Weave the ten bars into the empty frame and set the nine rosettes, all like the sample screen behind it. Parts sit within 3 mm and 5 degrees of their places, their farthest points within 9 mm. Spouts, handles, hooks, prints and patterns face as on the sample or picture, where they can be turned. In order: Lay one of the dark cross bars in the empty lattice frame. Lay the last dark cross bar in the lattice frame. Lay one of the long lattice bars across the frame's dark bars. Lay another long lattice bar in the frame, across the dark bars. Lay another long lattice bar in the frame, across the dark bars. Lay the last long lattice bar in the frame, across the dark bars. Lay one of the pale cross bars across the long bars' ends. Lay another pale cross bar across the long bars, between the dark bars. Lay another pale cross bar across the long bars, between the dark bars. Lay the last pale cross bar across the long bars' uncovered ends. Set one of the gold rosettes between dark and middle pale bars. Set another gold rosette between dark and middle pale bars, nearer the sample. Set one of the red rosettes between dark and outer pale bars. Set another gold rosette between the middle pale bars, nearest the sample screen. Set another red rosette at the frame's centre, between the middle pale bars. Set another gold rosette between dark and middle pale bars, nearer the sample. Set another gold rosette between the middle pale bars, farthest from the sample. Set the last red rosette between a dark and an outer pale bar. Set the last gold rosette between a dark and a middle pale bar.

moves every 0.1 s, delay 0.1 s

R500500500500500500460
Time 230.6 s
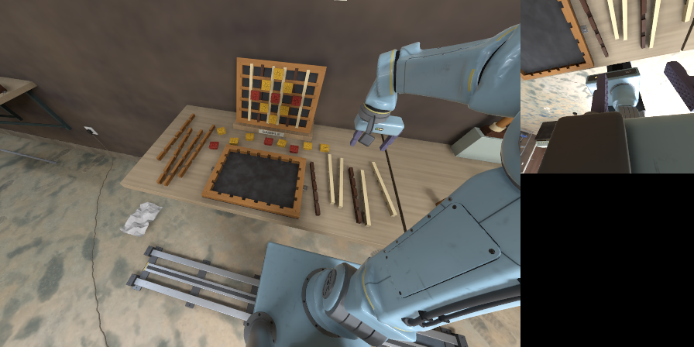C554 R569592342499600500597501476072e558516265

R500503500500500500460
R499509500500499500460
R497520501500498500460
R496530503500498500470
R495540504500497500500
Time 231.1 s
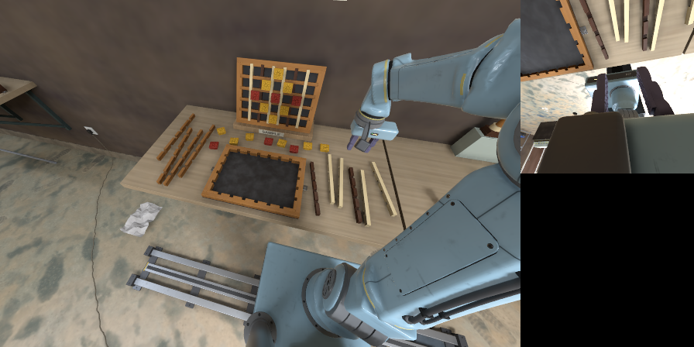C554 R568599342499600500598501478031e558516267

R495548504500496500500
R494552503500496500500
R494552504500496500500
R493552504501496500500
R494551504501496500500
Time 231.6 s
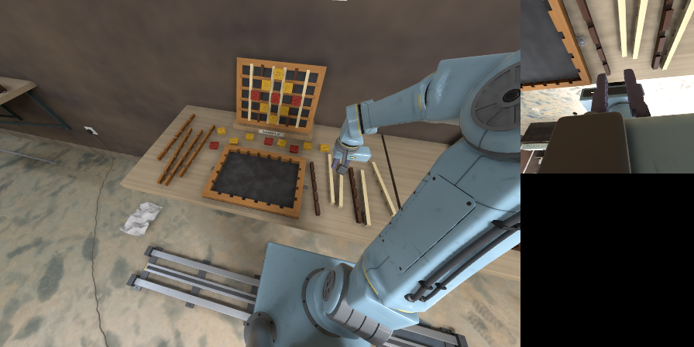C554 R565626345499600499599501485022e564521281

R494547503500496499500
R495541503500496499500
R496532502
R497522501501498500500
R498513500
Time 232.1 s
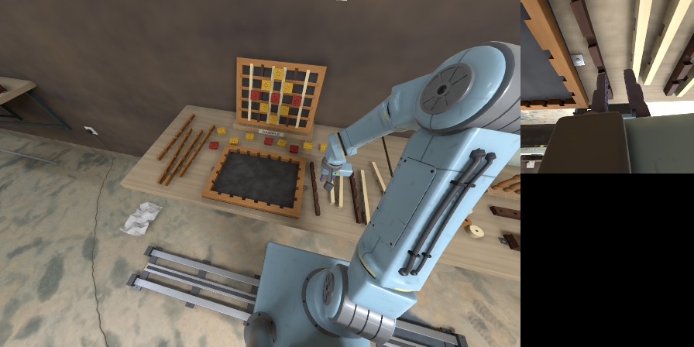C554 R562649346500600500600500492022e568530300

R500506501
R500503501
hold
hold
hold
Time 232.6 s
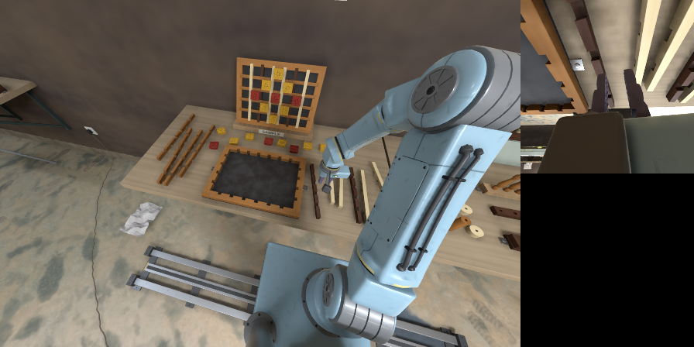C554 R562651346500600500600500492022e568531302

hold
hold
R500500497
R501501494
R501501494
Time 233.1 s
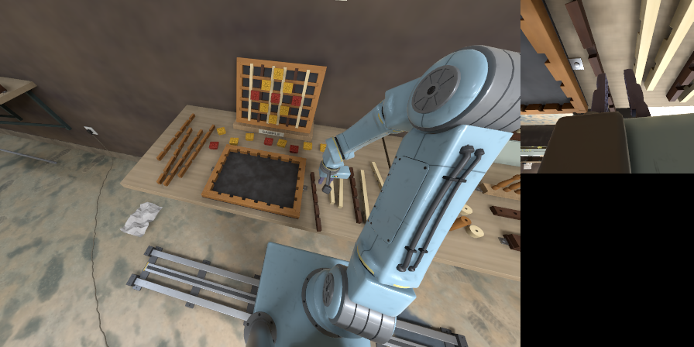C554 R562651345500600500600500492022e567531301

R500501495
R500500496
R500500497
hold
hold
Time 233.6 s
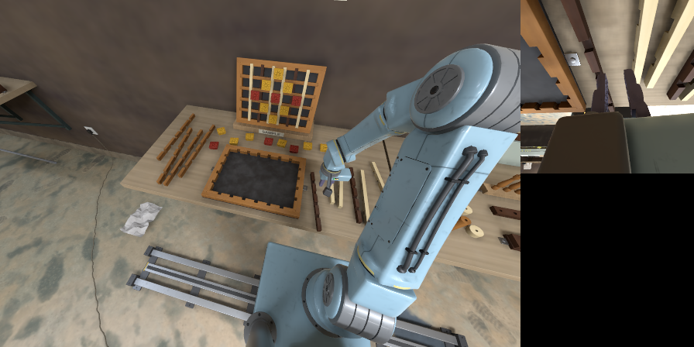C554 R562651343500600500600500492022e567531301

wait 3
R500500495
R499500490
R498500483
R497500479
R497500481
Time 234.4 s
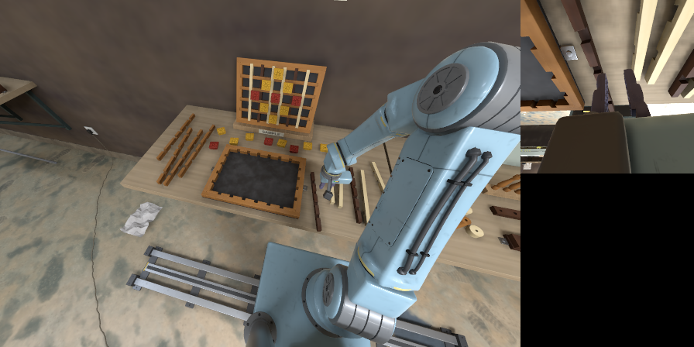C554 R562652338500600500600500492022e566528297

R498500487
R499500492
R499500495
hold
R500500500
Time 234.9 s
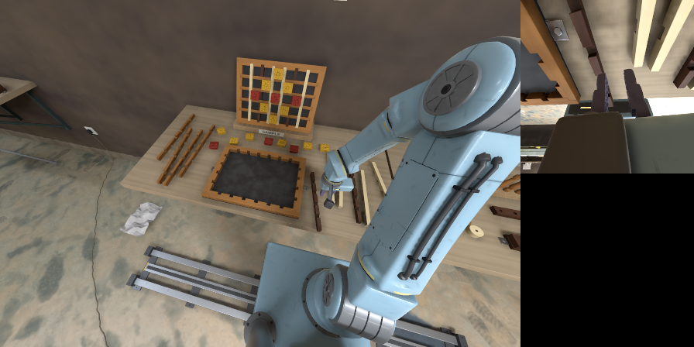C554 R561652332500600500600500492022e565527295

hold
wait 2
R500499498
R500498497
R500498497
R500498498
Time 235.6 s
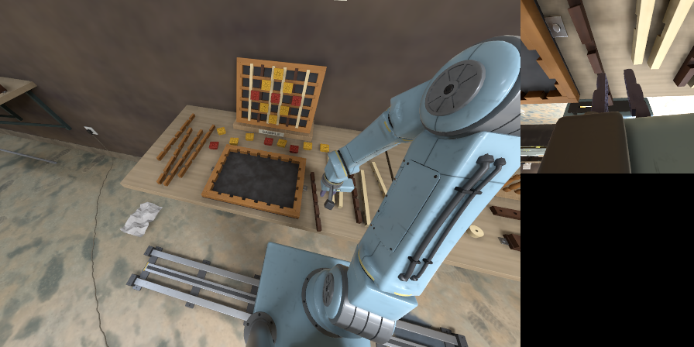C554 R561651331500600500600500492022e565527295

hold
hold
hold
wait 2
R500501501
R500502502
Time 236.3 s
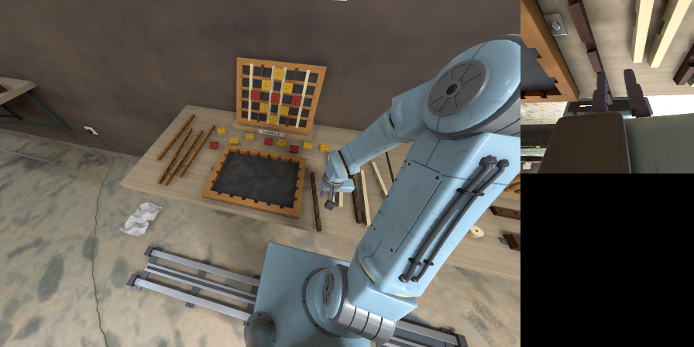C554 R561651331500600500600500492022e565527294

R500502503
hold
hold
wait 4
R496503501
R490507501
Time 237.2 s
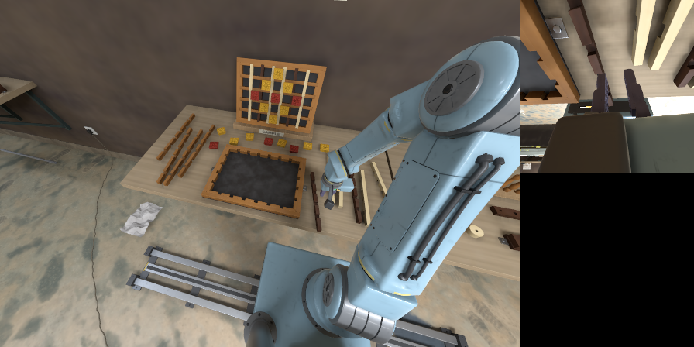C554 R561651332500600500600500492022e565527296

R485513502
R483518502
R488518502
R496515500
R500510499
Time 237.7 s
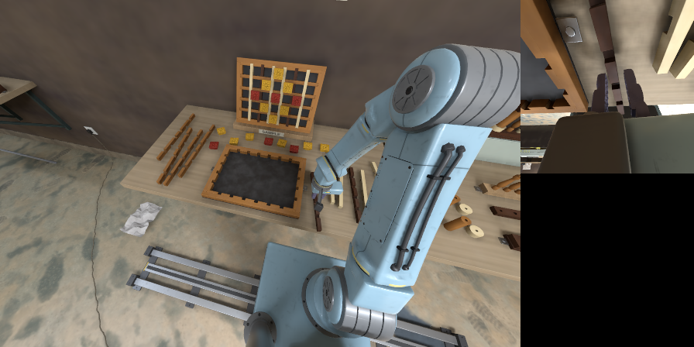C554 R554659333500600500600500492022e560531303

R500505500
R500503500
hold
R500501500
R500500500500500500478
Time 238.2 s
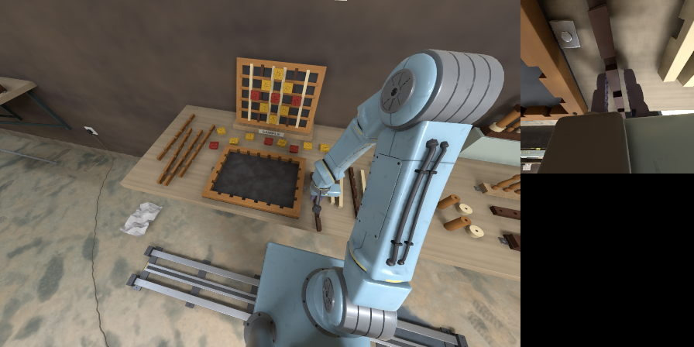C554 R554662333500600500600500492022e559533306

hold
R500500500
hold
R500499500
R500495500
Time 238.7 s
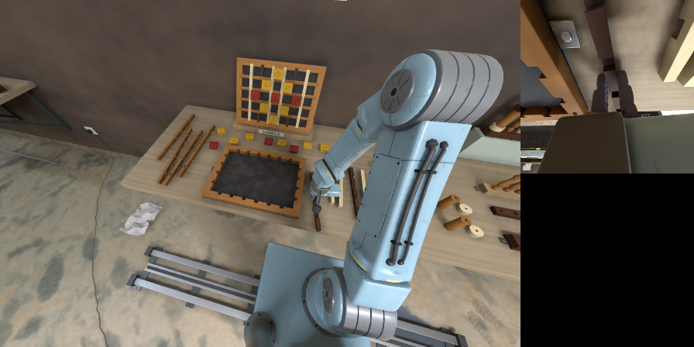C554 R554662333500600500600500492013e559533306

R500490500
R499480500
R496472502
R487474507499501500500
R477480513499503501500
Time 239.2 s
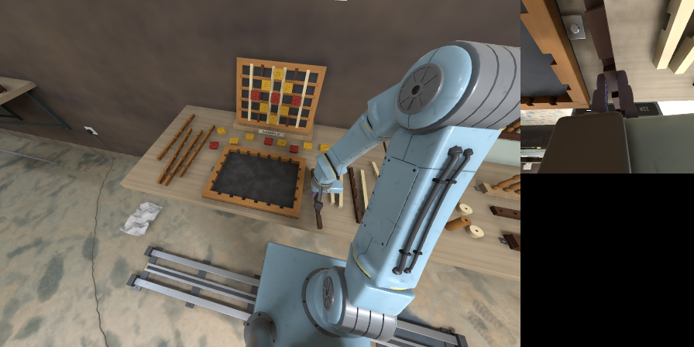C554 R552652333500600500600500492013e559527297

R467488519498504501500e489501503
R461494522498505500500e485506513
R457499524499505500500
R456500524499505501500
R458501523499505501500
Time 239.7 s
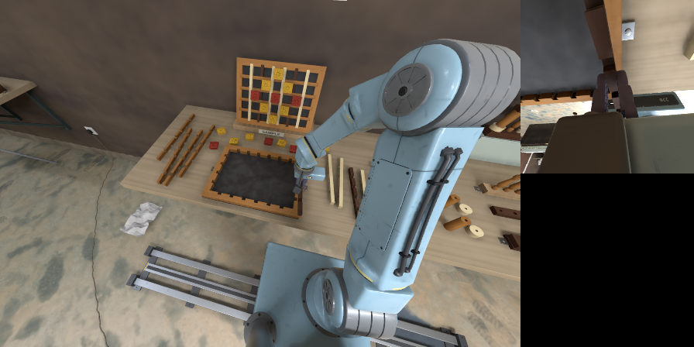C554 R532647344500600497599500484013e551530303

R461503522499505500500
R466504518499504500500
R473505515499503501500
R484507510499502501500
R491509505
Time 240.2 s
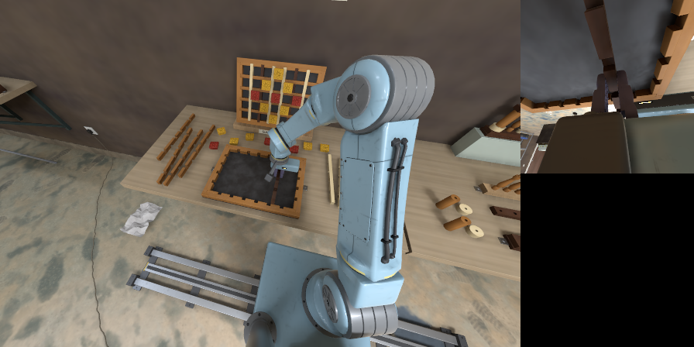C554 R514650354499600495597500476013e542537311

R497507502
R499504500
R500502500
hold
hold
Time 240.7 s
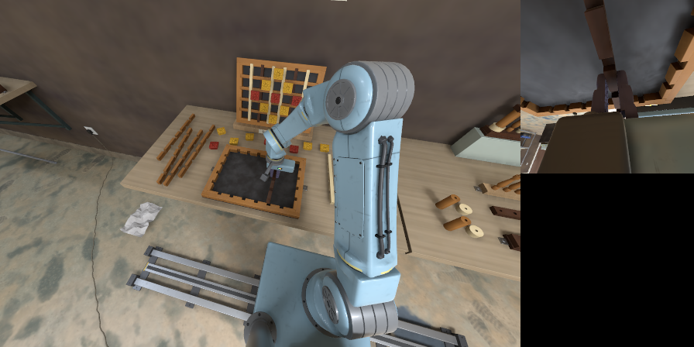C554 R512652355498600495597500476013e541539313

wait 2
R501503499
R502505499
R502506500
R501505501
R501503502
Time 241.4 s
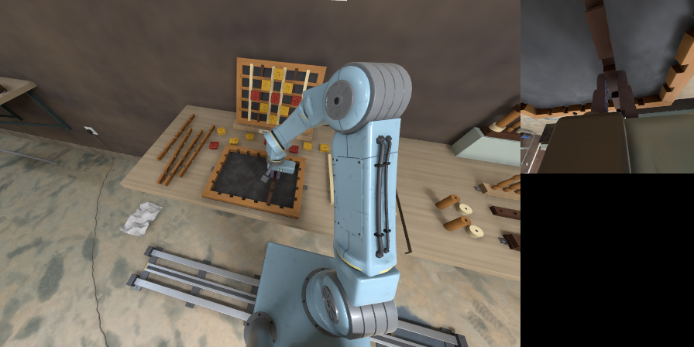C554 R513654355498600495597500476013e540539314

R501502502
R500504502500500500500
R500507501501500499500
R500510500502500499500
R500510499502500500500
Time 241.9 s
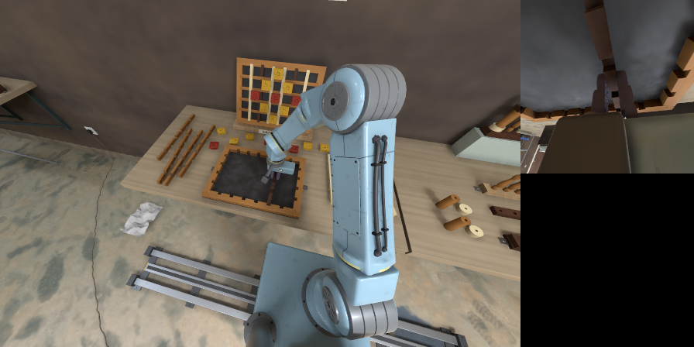C554 R513657356500600497597500476013e539540315

R500511499501500500500
R500512499501500500500
R500512500
R500510499
R500509499
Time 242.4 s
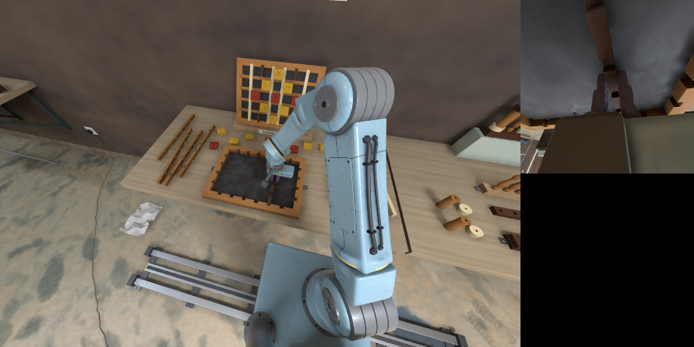C554 R513661356500600500597500476013e537542317

R500508499
R500505499
R500502499
R500501499
hold
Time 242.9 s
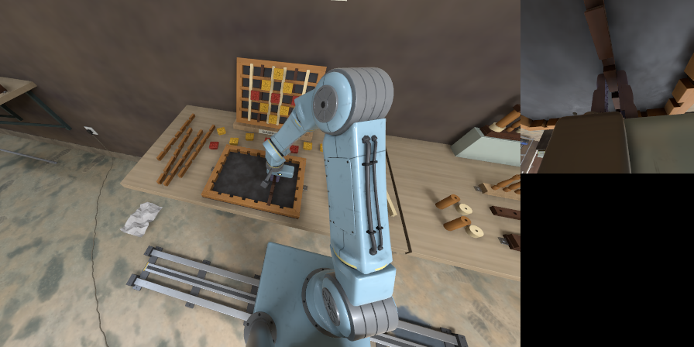C554 R513661355500600500597500476013e537542316

hold
R500501499499500500510
R500501499499500500508
hold
R501500500
R500500500
R499499501
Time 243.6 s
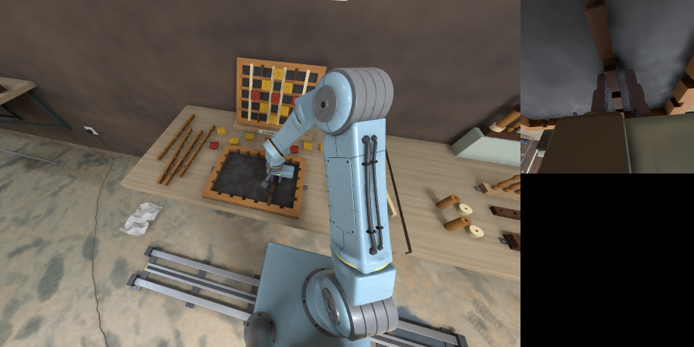C554 R513661355500600499597500476023e537542316

R498497501
R498492500
R501485499
R505478499
R513479498
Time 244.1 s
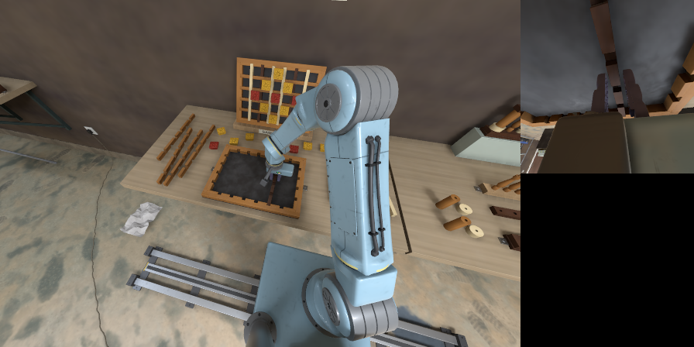C554 R513656355500600499597500476021e539538312

R525485495
R536491493500499500500
R544494491
R548496490500499500500
R549497490500498500500
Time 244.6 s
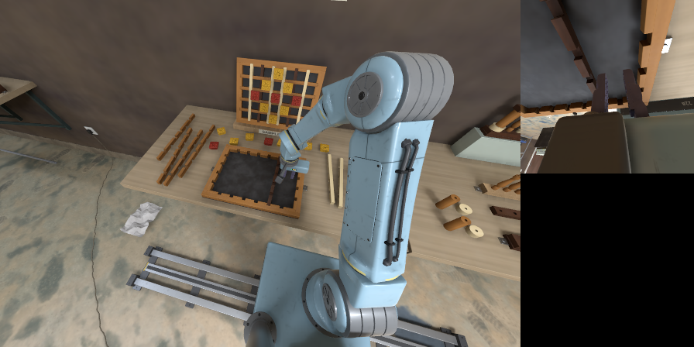C554 R531649352500600499597500477021e551532306

R549498490
R549499490500499499500
R548501490500499499500
R548502491500499500500
R548503491500499500500e530501492
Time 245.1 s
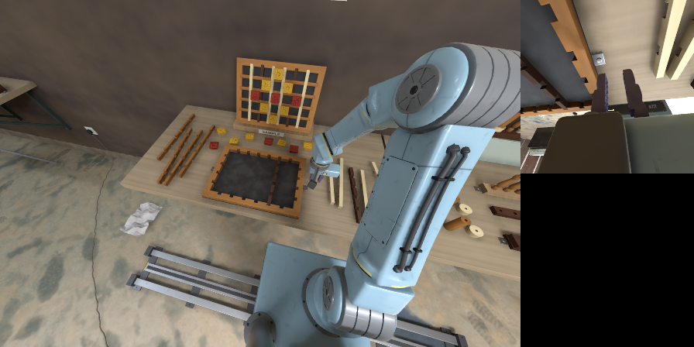C554 R557649347500600500598500480021e565530300

R547504491
R543504491500499500500
R536503493
R528503495500499499500
R519503496
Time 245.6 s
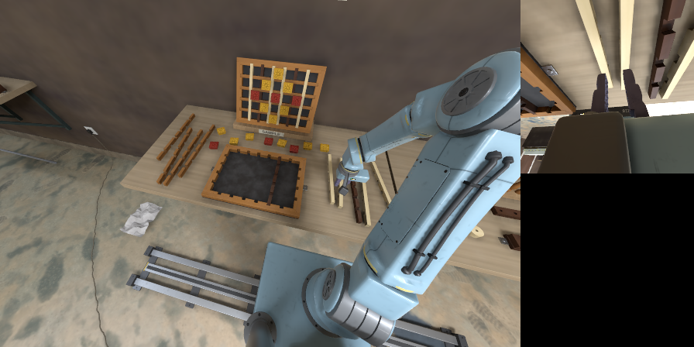C554 R580650342500600500598500481021e578531297

R512501497
R507500499500500500500
hold
R500501500
hold
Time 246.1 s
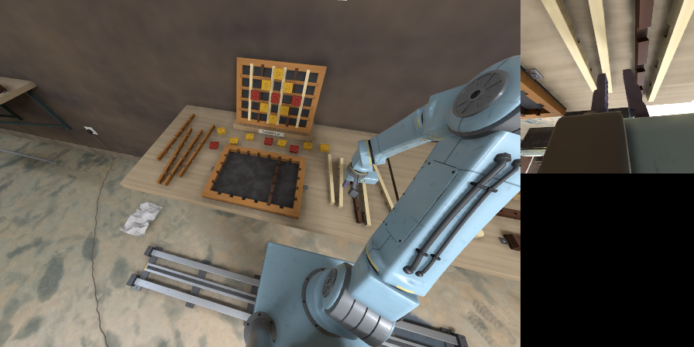C554 R585651341500600500598500482021e580531297

hold
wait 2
R507502499
R516506498
R524511498
R527515498500499500500
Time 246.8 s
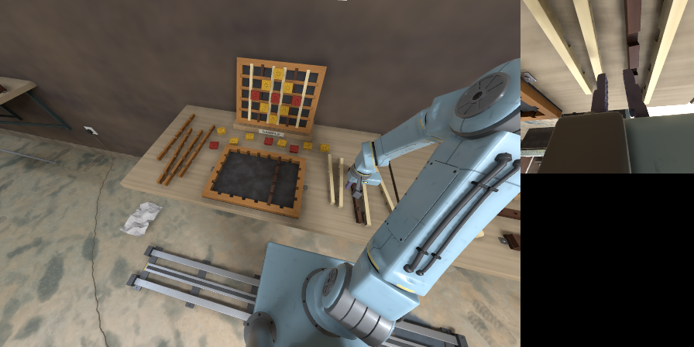C554 R590653341500600500598500482021e582532297

R520519498
R509519499
R502514500
R500508500
R500504500
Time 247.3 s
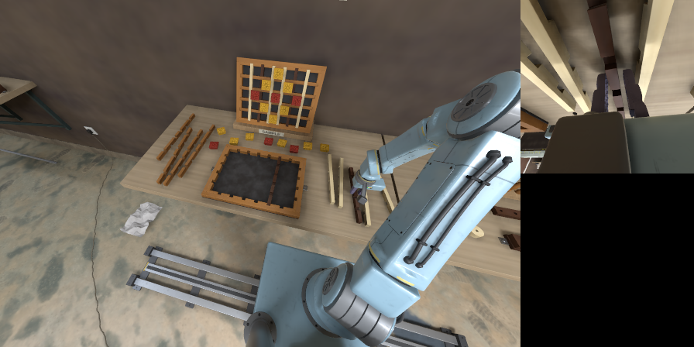C554 R597662340500600500599500483021e589539302

R500502500
R500501500
hold
R500500500500500500479
hold
hold
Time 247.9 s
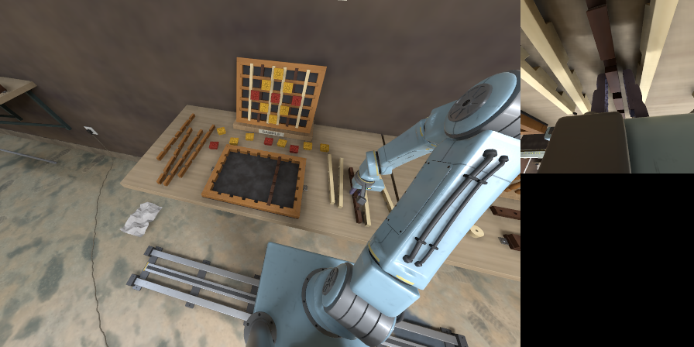C554 R597662340500600500599500483014e589539303

hold
hold
hold
R500497500
R500492500
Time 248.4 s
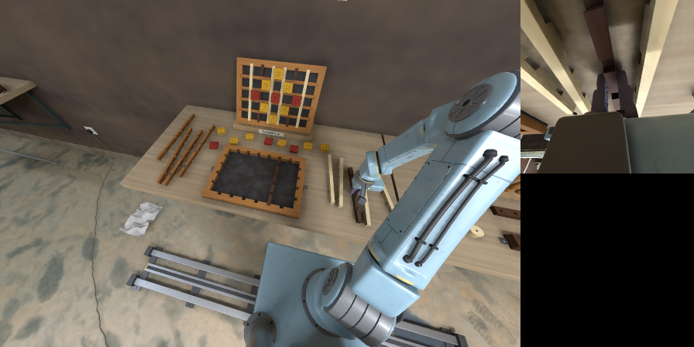C554 R597662340500600500599500483013e589539302

R499483500
R497473500
R488471502
R474478505
R461487509499501500500
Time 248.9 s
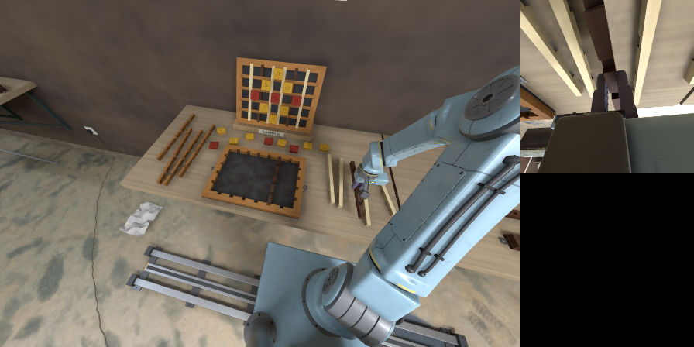C554 R591650341500600500599500483013e583532295

R453492510
R449495510499501501500
R449496510
R450497511
R448497511500501500500
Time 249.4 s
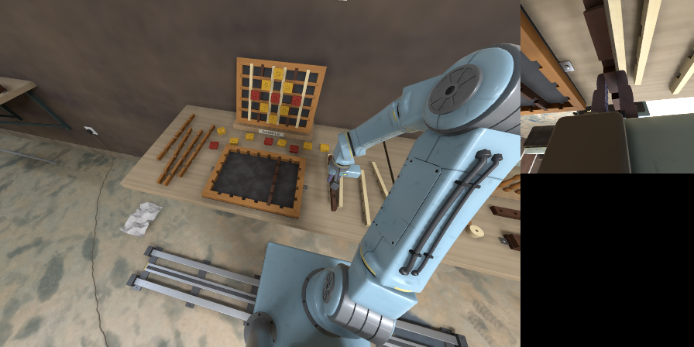C554 R567647346500600498598500481013e571530298

R449498511
R449498511499501501500e479504511
R448499510499501501500e479505512
R448500511e476506512
R448501511500501500500
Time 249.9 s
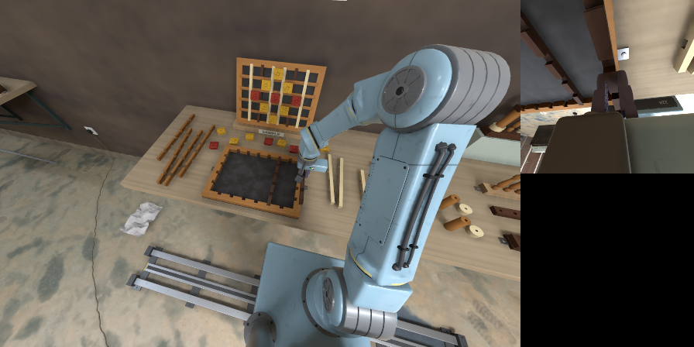C554 R535646353500600497598500479013e554532305

R450501511499501500500
R449501510
R448501510500501501500
R448502510
R449503511499501501500
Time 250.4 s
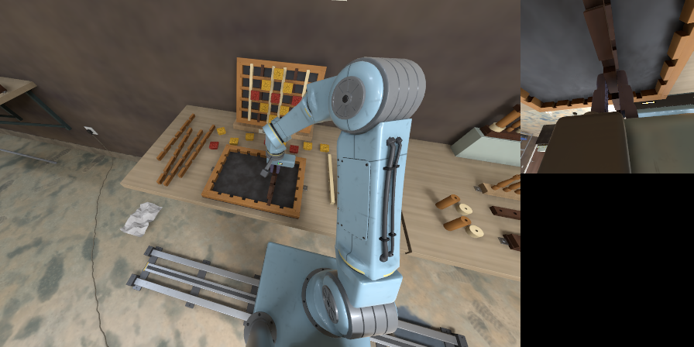C554 R507647358499600496597500478013e539538312

R449504511
R450504511
R453504509500501500500
R460504508
R470505507
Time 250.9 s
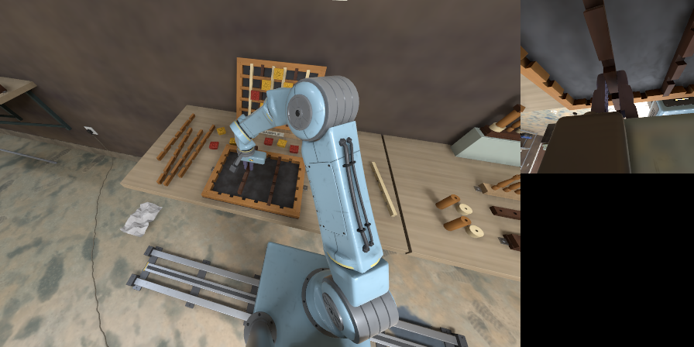C554 R482649363499600495597500476013e526545316

R482508504
R492508502
R497506501
R499503500
R500501500
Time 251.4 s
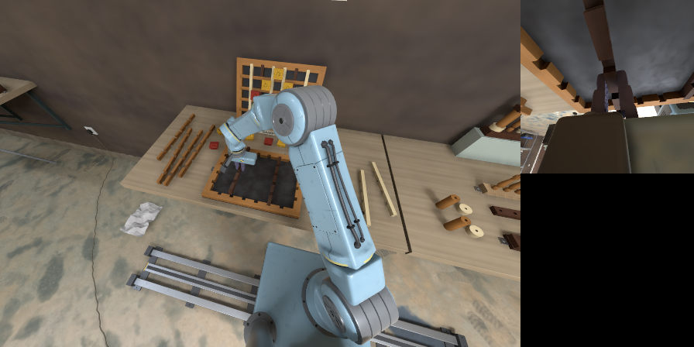C554 R475653364499600495597500476013e519551319

hold
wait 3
R500503499499500500500
R499506498
R499507499
R500505500
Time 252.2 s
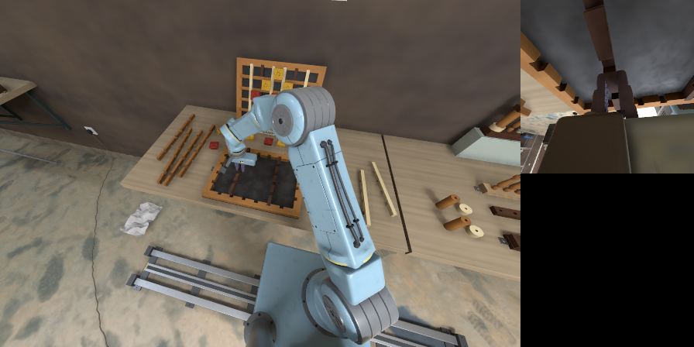C554 R475654364499600494597500476013e519552320

R501503501
R501502502
R501505502500500500500
R500508501501500500500
R500510500502500499500
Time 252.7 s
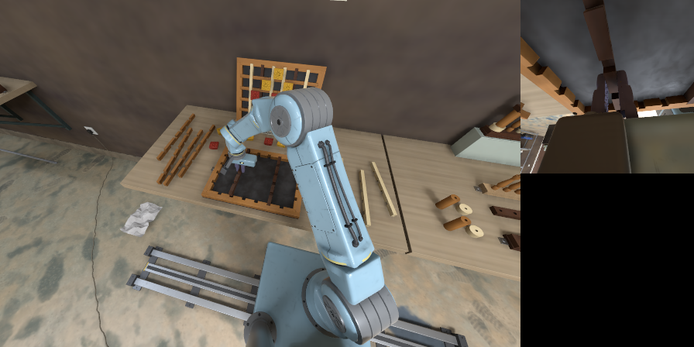C554 R475656364499600495597500476013e519553321

R500510499
R500511499501500500500
R500512499501500500500
R500511499
R500511499
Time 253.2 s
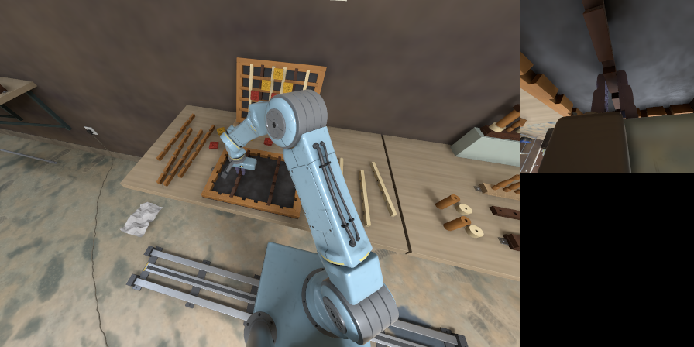C554 R475661364500600499597500476013e516554321

hold
hold
R500505499e502502502
R500501499e503501501
Re501500501
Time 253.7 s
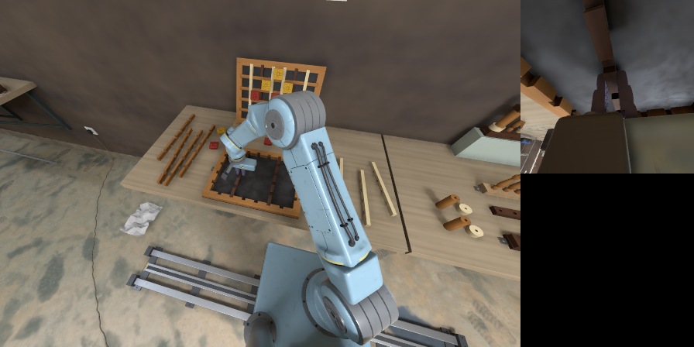C554 R475661364500600499597500476013e517555321

hold
hold
hold
R500501499500500500510
R500501499500500500508
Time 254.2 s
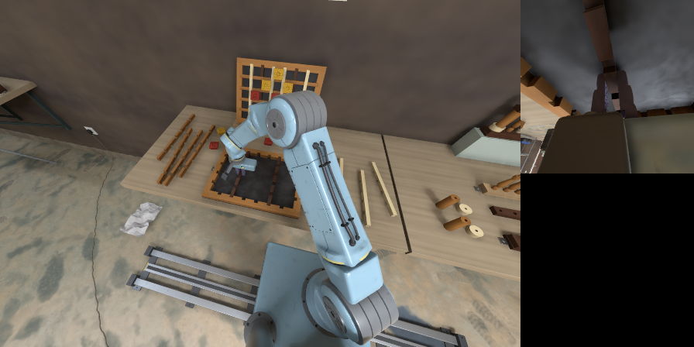C554 R475662364500600499597500476013e517555321

hold
hold
R500500500
R499499500
R498498501
R498494501
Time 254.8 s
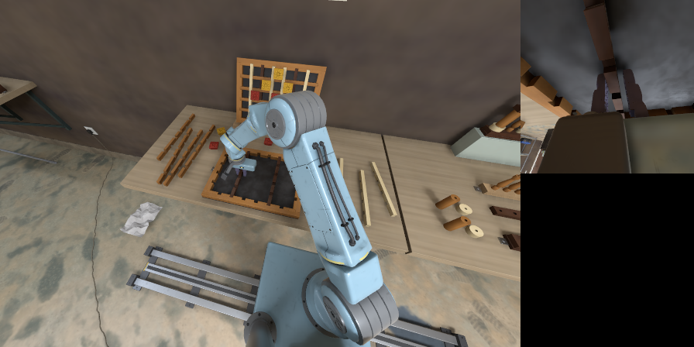C554 R475661364500600499597500476021e516555321

R499489500
R500481500
R500475500
R500477500
R500483500
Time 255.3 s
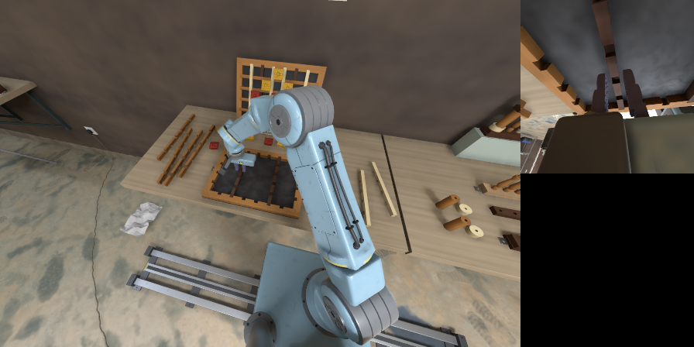C554 R474652364500600499597500476021e518551318

R500491500
R500495500
hold
hold
hold
B500502500
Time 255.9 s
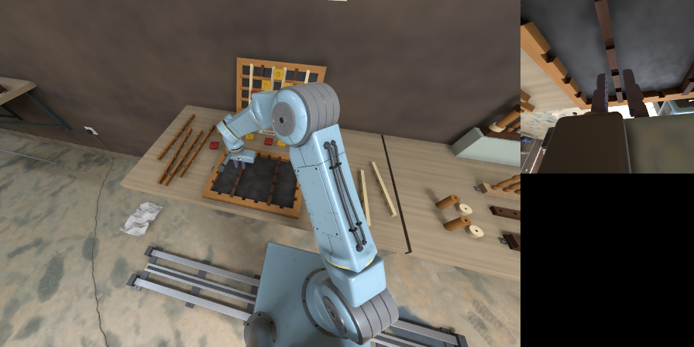C554 R474648364500600499597500476021e519548317

B500510500
B500520500
B500531500
B500540500
B500548500
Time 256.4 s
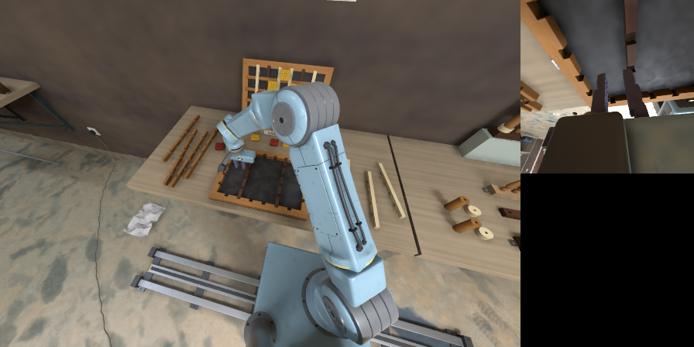C554 R474648364500600499597500476021e519548317

B500554501
B500560501
B500562500
B500563500
B500563500
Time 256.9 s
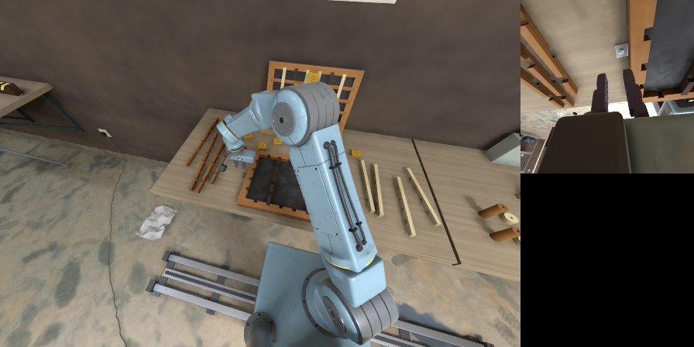C554 R474648364500600499597500476021e519548317

B500562500
B501558501
B501553501
B500545500
B500537500
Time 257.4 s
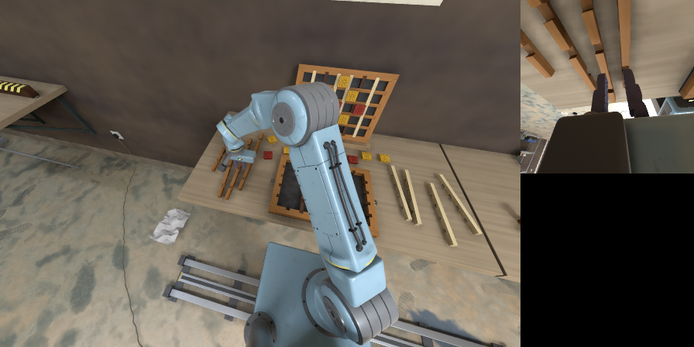C554 R474649364500600499597500476021e522548316

B500528500
B500518500
hold
hold
hold
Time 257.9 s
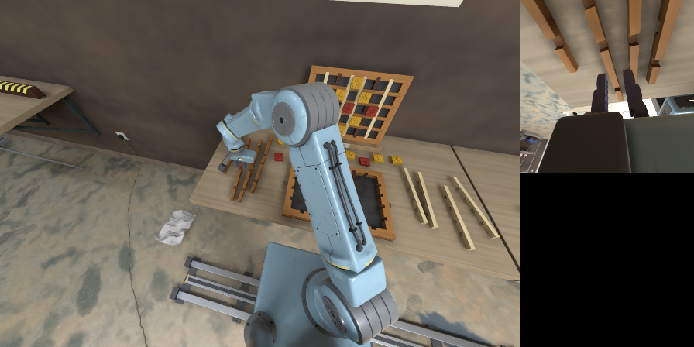C554 R474648364500600499597500476021e519548317

hold
hold
hold
R500500505501500500500
R499500512502500500500
R499500523503500499500
